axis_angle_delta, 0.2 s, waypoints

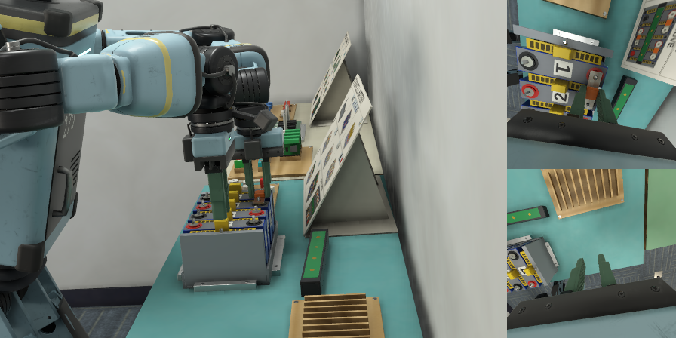R 375 -330 207, 0 -2 -100, -10 -99 2, 24. L 434 29 121, 1 2 -100, 99 -10 1, 20. Base. Camera 440 -1474 572, -1 97 -26, 100 -1 -9

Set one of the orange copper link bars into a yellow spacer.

right position: 0.0 0.0 0.0
left position: 0.0 0.0 0.0; rotation: 0.67 0.28 0.69 0.6; gripper: 3.5
